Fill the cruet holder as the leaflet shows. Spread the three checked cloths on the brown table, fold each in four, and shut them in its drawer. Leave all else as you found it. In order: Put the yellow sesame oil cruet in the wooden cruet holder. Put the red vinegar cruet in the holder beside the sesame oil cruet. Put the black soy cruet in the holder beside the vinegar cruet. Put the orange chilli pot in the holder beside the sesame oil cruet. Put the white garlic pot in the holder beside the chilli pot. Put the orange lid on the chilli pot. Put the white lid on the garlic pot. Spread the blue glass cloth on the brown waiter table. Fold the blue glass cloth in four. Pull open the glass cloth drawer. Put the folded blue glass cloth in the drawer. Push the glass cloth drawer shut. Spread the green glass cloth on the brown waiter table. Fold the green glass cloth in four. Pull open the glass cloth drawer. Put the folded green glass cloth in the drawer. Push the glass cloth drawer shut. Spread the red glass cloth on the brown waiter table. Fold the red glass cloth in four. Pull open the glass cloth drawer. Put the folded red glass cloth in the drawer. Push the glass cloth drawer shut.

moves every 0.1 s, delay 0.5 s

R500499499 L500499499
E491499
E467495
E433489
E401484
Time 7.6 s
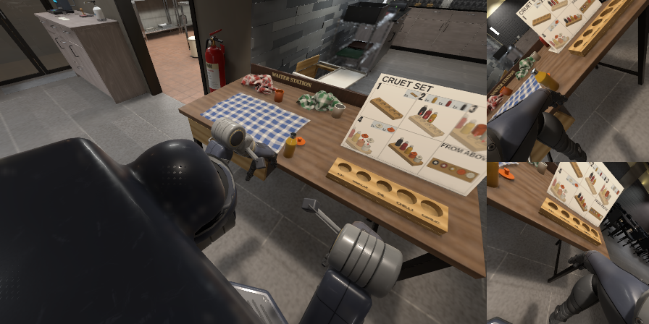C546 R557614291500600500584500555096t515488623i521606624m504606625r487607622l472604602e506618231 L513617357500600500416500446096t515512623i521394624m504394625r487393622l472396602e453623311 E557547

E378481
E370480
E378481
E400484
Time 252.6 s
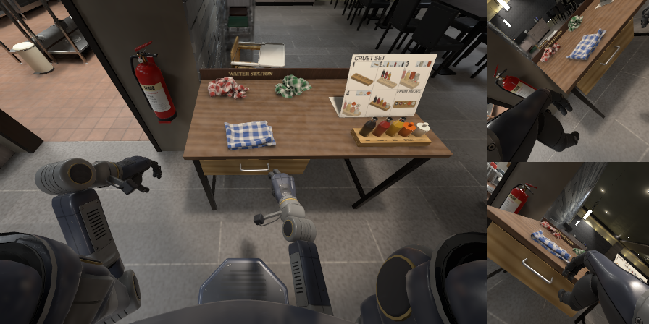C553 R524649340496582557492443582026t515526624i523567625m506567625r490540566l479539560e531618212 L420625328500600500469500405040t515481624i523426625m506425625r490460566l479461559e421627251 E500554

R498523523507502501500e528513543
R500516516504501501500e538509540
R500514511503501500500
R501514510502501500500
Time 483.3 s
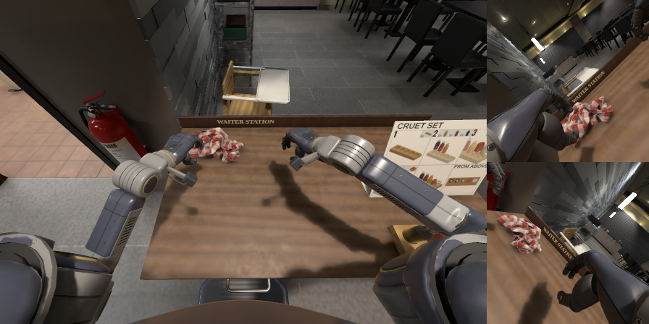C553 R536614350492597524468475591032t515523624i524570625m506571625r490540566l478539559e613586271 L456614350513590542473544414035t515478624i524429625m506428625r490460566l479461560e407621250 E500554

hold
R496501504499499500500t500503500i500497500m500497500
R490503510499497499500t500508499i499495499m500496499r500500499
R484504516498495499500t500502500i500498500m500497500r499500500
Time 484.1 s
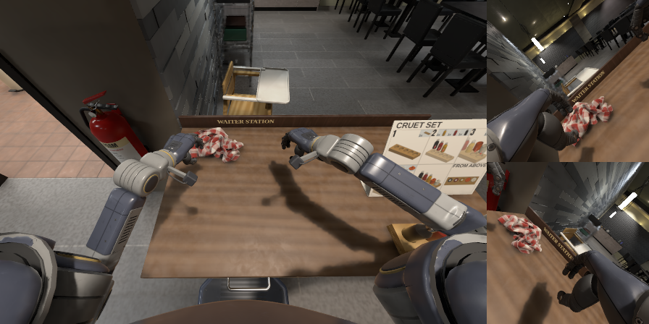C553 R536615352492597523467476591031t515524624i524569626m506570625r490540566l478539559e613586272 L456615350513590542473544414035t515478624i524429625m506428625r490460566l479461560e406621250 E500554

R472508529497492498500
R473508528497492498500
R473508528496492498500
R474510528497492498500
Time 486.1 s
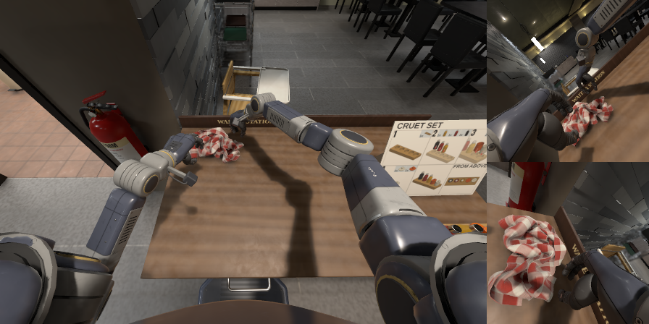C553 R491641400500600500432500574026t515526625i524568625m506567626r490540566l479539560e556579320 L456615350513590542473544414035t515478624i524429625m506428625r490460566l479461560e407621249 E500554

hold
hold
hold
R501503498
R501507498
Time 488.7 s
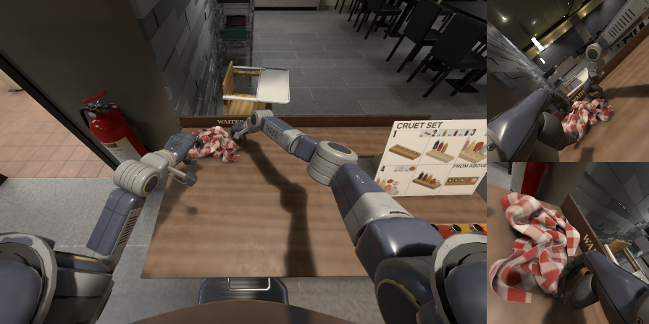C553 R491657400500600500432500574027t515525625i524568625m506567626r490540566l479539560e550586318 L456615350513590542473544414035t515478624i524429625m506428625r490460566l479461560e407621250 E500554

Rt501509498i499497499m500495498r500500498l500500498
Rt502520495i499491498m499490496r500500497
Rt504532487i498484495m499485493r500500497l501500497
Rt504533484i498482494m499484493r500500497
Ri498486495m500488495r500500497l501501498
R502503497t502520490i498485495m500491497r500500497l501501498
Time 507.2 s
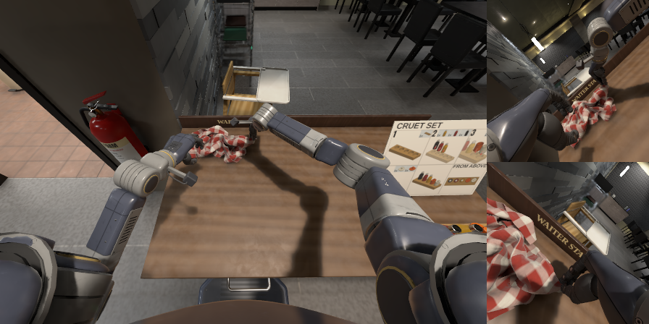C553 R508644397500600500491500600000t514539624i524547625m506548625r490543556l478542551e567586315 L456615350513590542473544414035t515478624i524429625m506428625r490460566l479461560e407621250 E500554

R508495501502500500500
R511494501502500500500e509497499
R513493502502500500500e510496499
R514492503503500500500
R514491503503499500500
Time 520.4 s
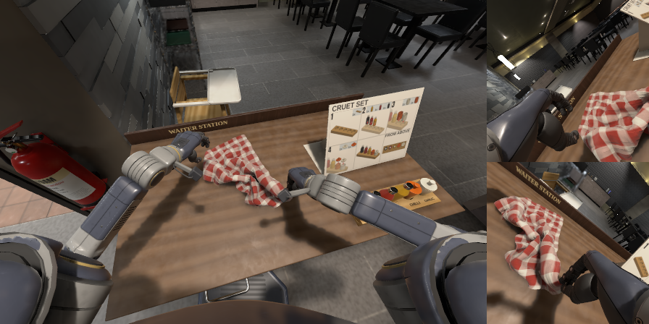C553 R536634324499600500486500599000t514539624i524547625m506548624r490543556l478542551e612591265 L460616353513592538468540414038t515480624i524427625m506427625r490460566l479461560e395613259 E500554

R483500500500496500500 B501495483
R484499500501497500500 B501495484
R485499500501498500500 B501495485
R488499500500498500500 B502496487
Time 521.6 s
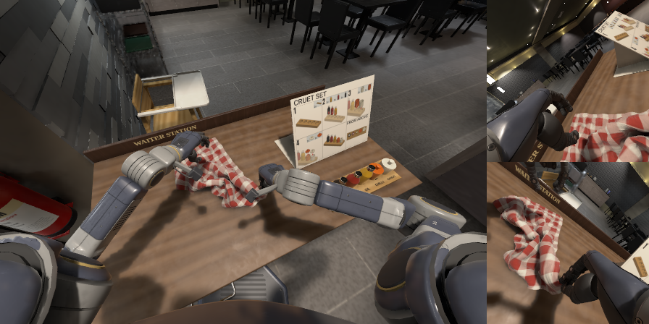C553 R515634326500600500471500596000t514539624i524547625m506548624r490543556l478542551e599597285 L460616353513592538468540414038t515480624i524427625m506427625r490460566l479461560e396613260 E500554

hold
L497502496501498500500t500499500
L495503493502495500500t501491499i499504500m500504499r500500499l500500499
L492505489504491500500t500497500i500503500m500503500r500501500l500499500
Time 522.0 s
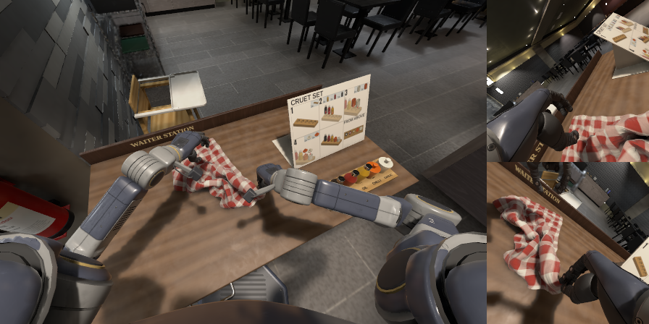C553 R513634326500600500470500595000t514539624i524547625m506548624r490543556l478542551e598598286 L460616353513592538468540414038t515480624i524427625m506427625r490460566l479461560e396613259 E500554

L488507486505488500500t500490498i499505499m500505499r500500499l500500499
L486509484505486500500t499502500i500501500m500500501r500500501l500500501
L485510483506485501500i500499500
L484510482506484501500t500505501
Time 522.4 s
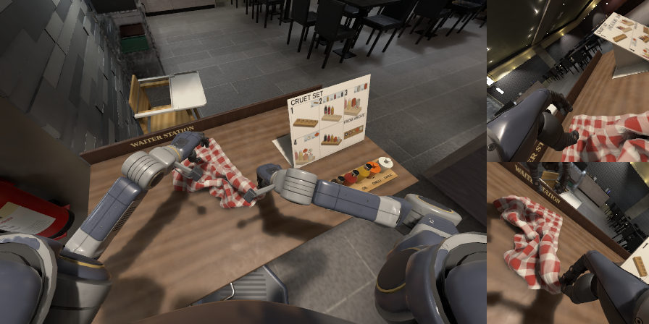C553 R513634326500600500470500595000t514539624i524547625m506548624r490543556l478542551e598598286 L459616352513592538469540414038t515480624i524427625m506427625r490460566l479461560e396614258 E500554

L484511482506484500500
L484511482506484500500
L484511482506484500500r500500499
L485511482506484501500
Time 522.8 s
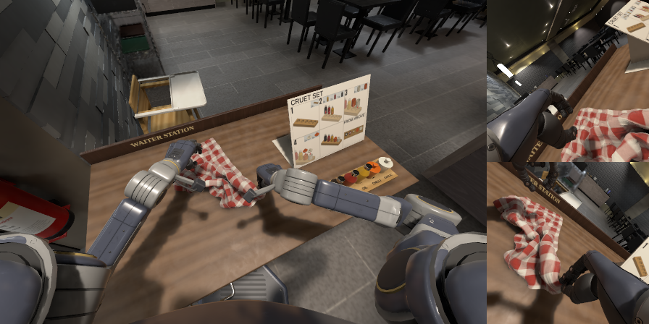C553 R513634326500600500470500595000t514539624i524547625m506548624r490543556l478542551e598598286 L454620347506589546484546413025t515472623i523431625m506431625r490460566l479461559e405620243 E500554

L486510484506484501500
L486508492506485500500
L487506503505488500500
L488503517501497500500
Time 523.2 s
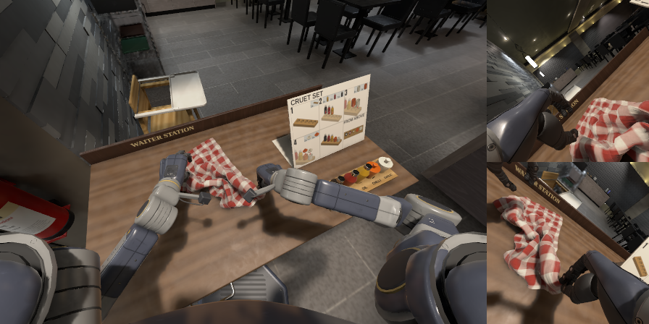C553 R513634326500600500470500595000t514539624i524547625m506548624r490543556l478542551e598598287 L447623341495584553503554416032t515476624i524429625m506430626r490460567l478461560e408618228 E500554

L489501529496507499500e511510513
L490498539494511498500e515515523
L491495545495511499500e523520532
L494494540496510499500e528519533
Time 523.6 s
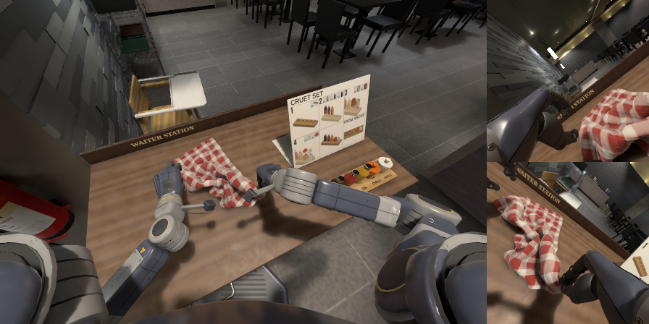C553 R513634327500600500470500595000t514539624i524547625m506548624r490543556l478542551e598598287 L440628335481579558522561424032t515477624i524429625m506430626r490460566l478461560e410616221 E500554

L497495532497508499500e537517529
L497496528498507499500e553515531
L498497524497507499500
L502500518497507500500
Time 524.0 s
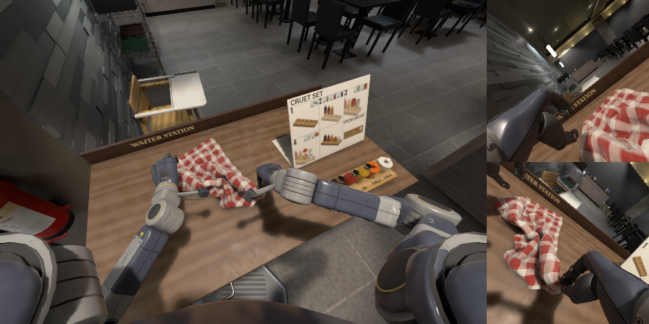C553 R513634327500600500470500595000t514539624i524547625m506548624r490543556l478542551e598598287 L435630344481580557523560423032t515477624i524429625m506430626r490460566l478461560e416621227 E500554

L504501516497507501500
L501499517497507502500e543490539
L504499518495510502500e532487543
L509501520493513503500
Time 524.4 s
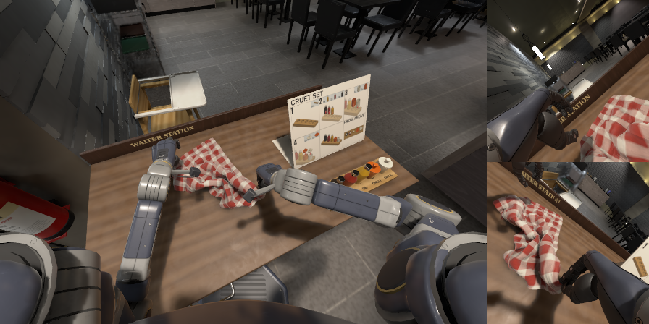C553 R513634326500600500470500595000t514539624i524547625m506548624r490543556l478542551e598598286 L432628362491584553513554417032t515477624i524429625m506430626r490460566l478461560e434629241 E500554

L511502521492514503500
L513503520491514503500
L513503519491514503500
L513503519491515503500
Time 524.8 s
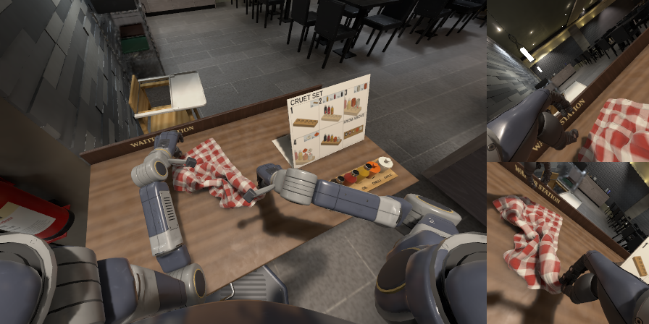C553 R513634326500600500470500595000t514539624i524547625m506548624r490543556l478542551e597598286 L433629370496587549504549413032t515477624i524429625m506430626r490460566l478461560e461628257 E500554

L513503519491514503500
L513504519491514503500
L513504519491514503500
L513503519491514503500
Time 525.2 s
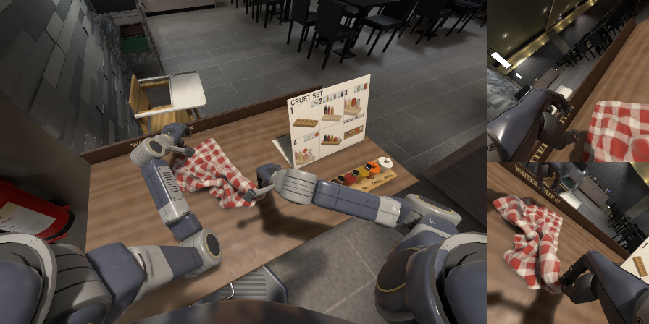C553 R513634326500600500470500595000t514539624i524547625m506548624r490543556l478542551e598598286 L438630379502593538484537409032t515477624i524429625m506430626r490460566l478461560e468621276 E500554

L514503520491514503500
L514504520492514503500
L512503517493513503500
L510502514494511502500
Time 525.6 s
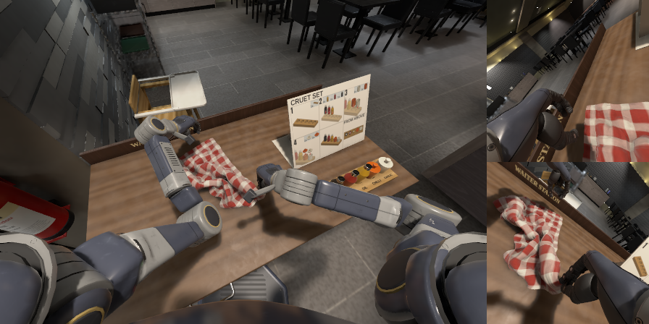C553 R513634326500600500470500595000t514539624i524547625m506548624r490543556l478542551e598598286 L445632388504597523462523410032t515477624i524429625m506430626r490460566l478461560e467613291 E500554

L508502510495507502500
L505501505497504501500
L502500502499502500500
L501499500500501500500
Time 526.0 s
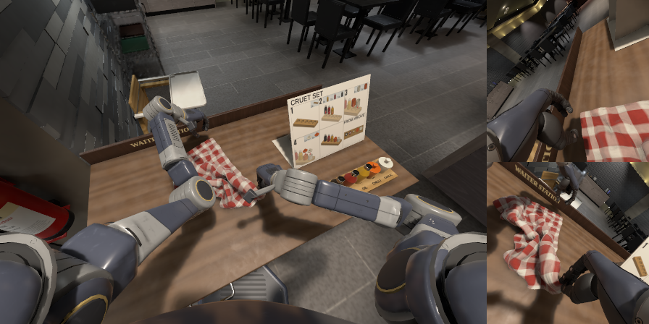C553 R513634326500600500470500595000t514539624i524547625m506548624r490543556l478542551e598598286 L451635396503600508442508419032t515477624i524429625m506430626r490460566l478461560e462603305 E500554

hold
hold
hold
hold
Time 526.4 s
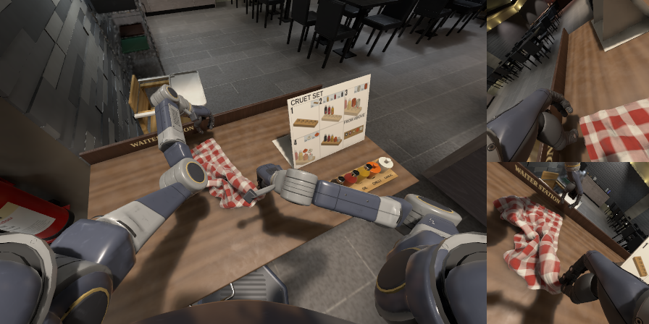C553 R513634326500600500470500595000t514539624i524547625m506548624r490543556l478542551e598598286 L454636401500600500433500426032t515477624i524429625m506430626r490460566l478461560e458595312 E500554

L499503498
L499507498
L500511498
L500514498
L499518498
L499521498
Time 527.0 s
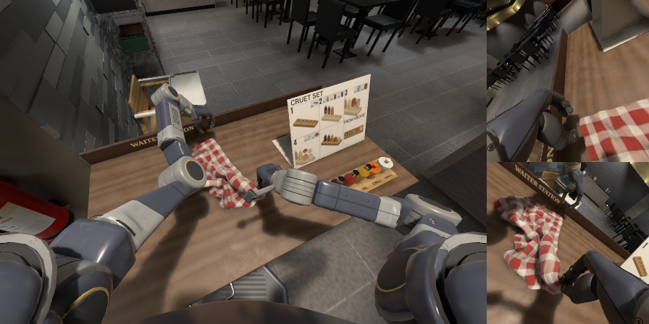C553 R513634326500600500470500595000t514539624i524547625m506548624r490543556l478542551e598598286 L455636401500600500432500427032t515477624i524429625m506430626r490460566l478461560e457595312 E500554

L499522497
L500520497e499502499
L500518498
L500515498
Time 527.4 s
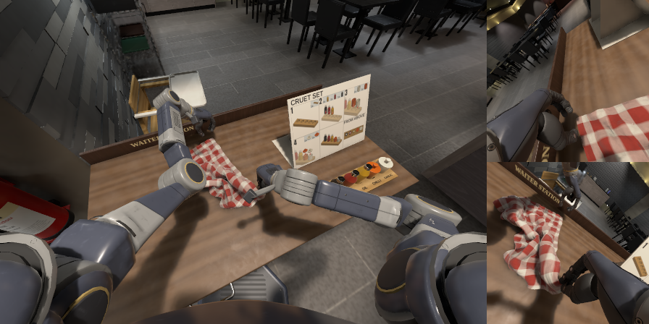C553 R513634326500600500470500595000t514539624i524547625m506548624r490543556l478542551e598598286 L455641401500600500432500427032t515477624i524429625m506430626r490460566l478461560e457596311 E500554

L500511498
L500506498
L499502499
hold
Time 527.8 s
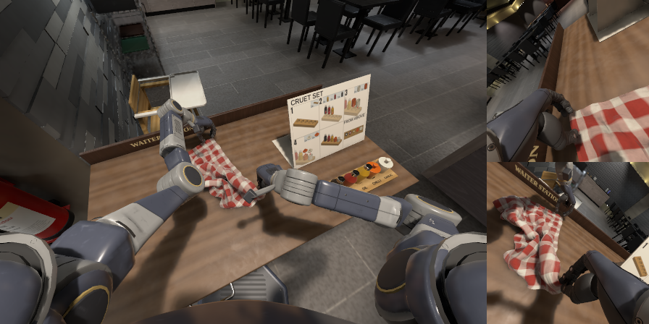C553 R513634326500600500470500595000t514539624i524547625m506548624r490543556l478542551e598598286 L454650400500600500432500427032t515477624i524429625m506430626r490460566l478461560e456598310 E500554

hold
hold
hold
hold
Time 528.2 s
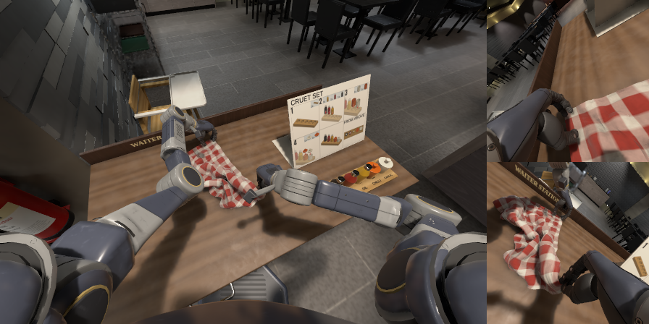C553 R513634326500600500470500595000t514539624i524547625m506548624r490543556l478542551e598598286 L455655400500600500432500427032t515477624i524429625m506430626r490460566l478461560e455599310 E500554

hold
L501499499
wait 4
L499501499
L499502499
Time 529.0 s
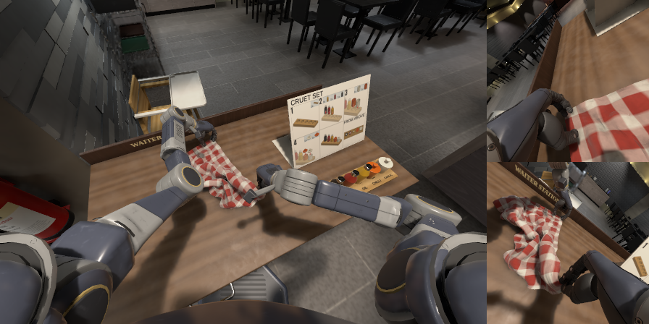C553 R513634326500600500470500595000t514539624i524547625m506548624r490543556l478542551e598598286 L454656400500600500432500427032t515477624i524429625m506430626r490460566l478461560e455599310 E500554

L500502499
L500502498
L500502498
L500503498
hold
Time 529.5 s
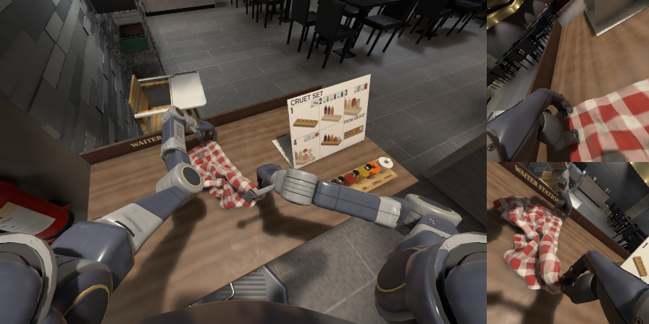C553 R513634326500600500470500595000t514539624i524547625m506548624r490543556l478542551e598598286 L454656400500600500432500427032t515477624i524429625m506430626r490460566l478461560e455599310 E500554

hold
Lt500495500i500503500m500505500
L500503498
L500504498t500495500i500504500m500505500
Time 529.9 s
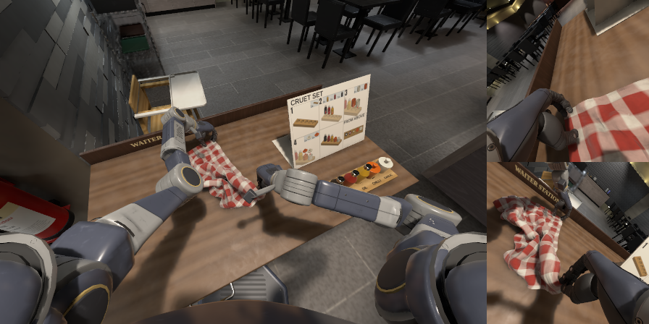C553 R513634326500600500470500595000t514539624i524547625m506548624r490543556l478542551e598598286 L454657400500600500432500427032t515477624i524430625m506430625r490460566l478461560e455599310 E500554

Lt500495500i500503500m500505500
Lt500495500i500503500m500505500
Lt500495500i500503500m500505500
Lt500495500i500503501m500505500
Lt500494499i500503500m500505500
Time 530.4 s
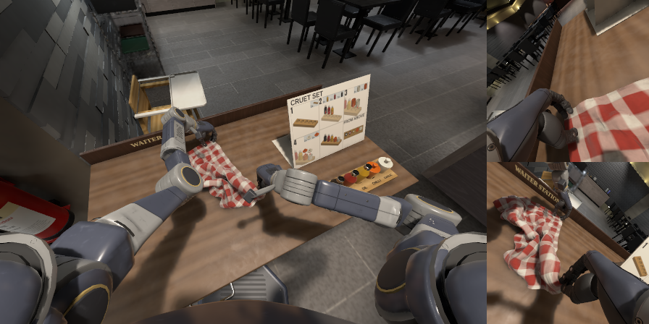C553 R513634326500600500470500595000t514539624i524547625m506548624r490543556l478542551e598598286 L454657401500600500432500427026t515474624i523432625m506434625r490460566l478461560e454599310 E500554

Lt501494499i500504500m500505500
Lt501495500i500505500m500505500
Lt500496500m500505500
Lt500496500i500505500m500505500
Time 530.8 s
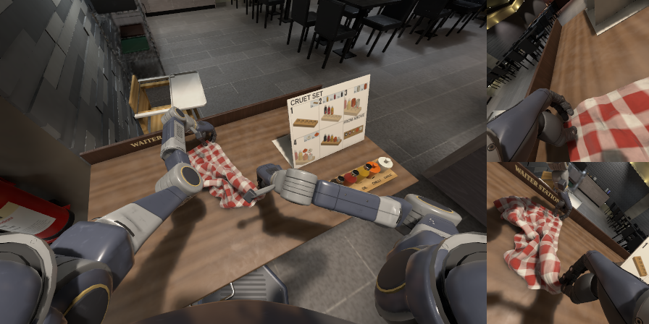C553 R513634326500600500470500595000t514539624i524547625m506548624r490543556l478542551e598598286 L454657401500600500432500427017t515470625i523436625m506440625r490460566l478461560e454599310 E500554

Lt500495500i500505500m500505500
Lt500494500i500505500
L499505498t500498499i500506500m500500499
Li500506500m500500499
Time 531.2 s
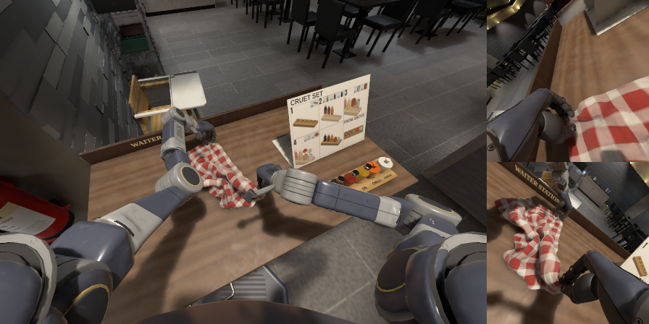C553 R513634326500600500470500595000t514539624i524547625m506548624r490543556l478542551e598598286 L455657401500600500432500427007t515465624i523440625m506445625r490460566l478461560e454599310 E500554

Li500506498
Lt501485495i499505497m499507497r500500499l500500499
Lt503473490i497509495m499512494r500500497l501500497
Lt504466485i495513494m498516492
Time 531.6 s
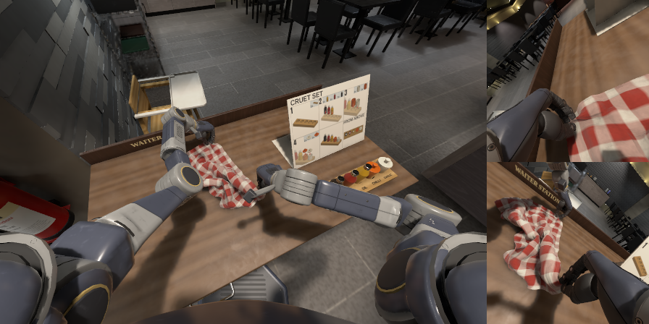C553 R513634326500600500470500595000t514539624i524547625m506548624r490543556l478542551e598598286 L454657401500600501432500427001t515464626i524446626m507448626r490460566l478461560e454599310 E500554

Lr500500497l501499497
Li498515493r500500497
Lm498515491r500500497l500500498
L499505498r500500497l500500498
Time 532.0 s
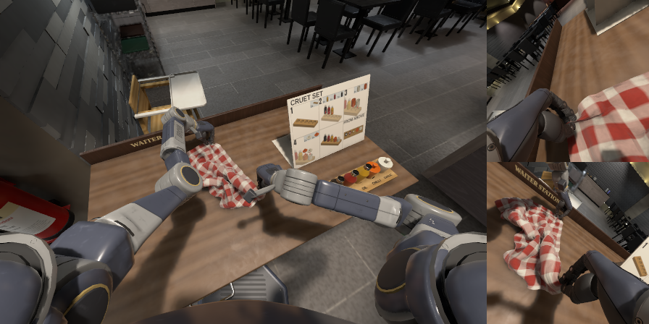C553 R513634326500600500470500595000t514539624i524547625m506548624r490543556l478542551e598598286 L454657401500600500432500427000t515462624i524450625m507448625r490460565l478461559e454599310 E500554

Ll500500498
Lr500499497l500499498
Ll500499498
Ll500499498
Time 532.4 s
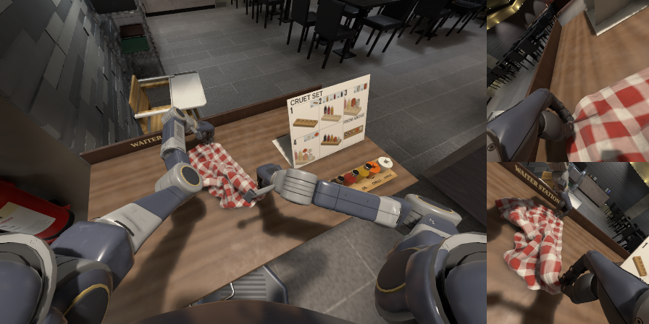C553 R513634326500600500470500595000t514539624i524547625m506548624r490543556l478542551e597598286 L455657401500600500432500427000t511462624i517449625m506449625r490460561l479460556e454599311 E500554

Lr499499499
Ll500499499
L499506498r500498499
hold
L499505498
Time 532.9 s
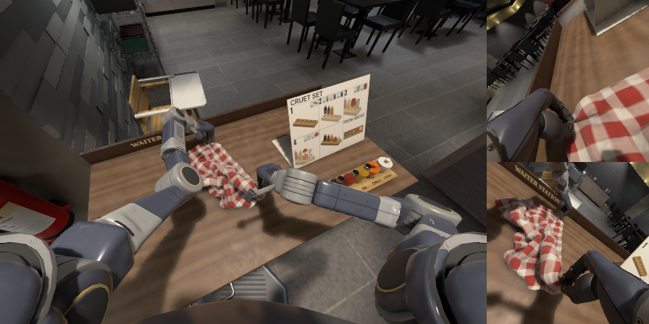C553 R513634326500600500470500595000t514539624i524547625m506548624r490543556l478542551e598598286 L455657401500600500432500427000t511461624i517449625m506449625r490459557l478459552e454599311 E500554

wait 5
R499498500 L499502497
R499495501 L498498496500500500500
R500491501501501500500 L498491496
R500488501 L498484496500499499500
R500486501501501500500 L498479495501498499500
R500486502501501500500 L498478494
R500485502501501500500 L497478494500498500500
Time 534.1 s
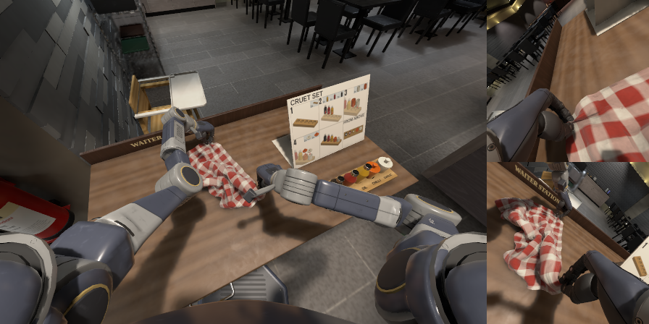C553 R513633326500600500470500595000t514539624i524547625m506548624r490543556l478542551e597598287 L454657401500600500432500427000t511461624i517449625m505449625r490457556l478458551e454599310 E500554

R500485503501501500500 L497478495500498499500
R500485503501501500500 L498478495
R500485502501501500500 L497478495501498499500
R500485502501501501500e499493508 L497477495
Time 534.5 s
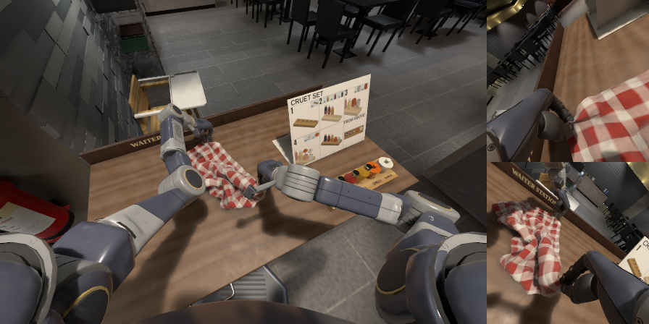C553 R513629327500600501471499596000t514539624i524547625m506548624r490543556l478542551e597597288 L454652399501600501433501426000t511461624i517449625m505449625r490457556l478458551e457600308 E500554

R500485503501502501500e499492509 L498478495500499500500
R501486504 L498477495500498500500
R500486504501501500500 L497478495501498499500
R500486504502501500500 L496478494501499499500
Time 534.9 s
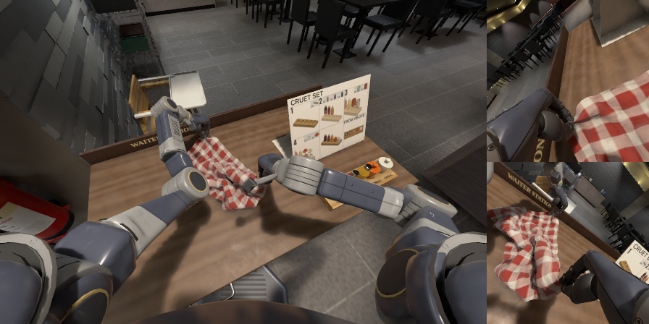C553 R514622329500600503472497596000t514539624i524547625m506548624r490543556l478542551e596595291 L453642397502600502435502424000t511461624i517449625m505449625r490457556l478458551e459601308 E500554

R500485504502502500500 L495479494500498499500e504493503
R500485504502502500500 L495479493501497500500
R501486505502502500500 L495479492501497500500
R501487505502502500500 L493480491501497499500
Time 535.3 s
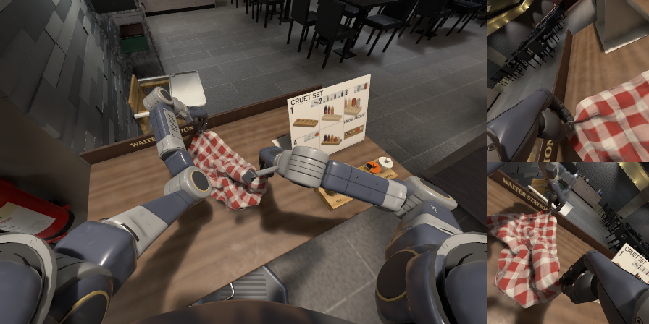C553 R514616331499600504475496597000t514539624i524547625m506548624r490543556l478542551e595592295 L452632395502600503437503422000t511461624i517449625m505449625r490457556l478458551e460600308 E500554

R501486505502502500500 L492480491502496499500
R500486505502502501500 L491481491502495499500
R501486506502502501500 L491482490501495499500
R501486506502502500500 L491482489501495499500
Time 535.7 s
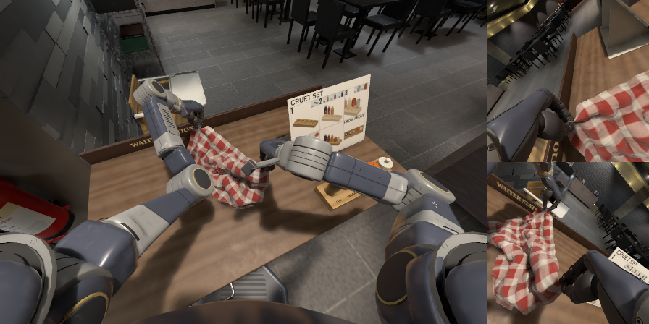C553 R514609333499600507477493597000t514539624i524547625m506548624r490543556l478542551e594589298 L450622393503600504440505420000t511461624i517449625m505449625r490457556l478458551e462598308 E500554

R501487505502502500500e498489507 L491482489502495499500
R501487505502502500500 L491482490502495499500
R501486506502502500500 L490481490502495499500
R501486506502502500500 L490481489502495499500
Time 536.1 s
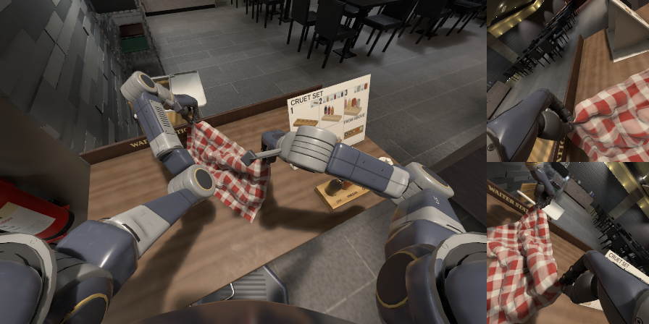C553 R514604336498600509480490597000t514539624i524547625m506548624r490543556l478542551e593587301 L447614390504600507445508417000t511461624i517449625m505449625r490457556l478458551e463598308 E500554

R501486506502502501500 L490481489502495499500
R501486506502502501500 L491481489501496499500e502493504
R501486506502502500500 L491481490501496499500
R501487506502502500500 L491482490502495499500
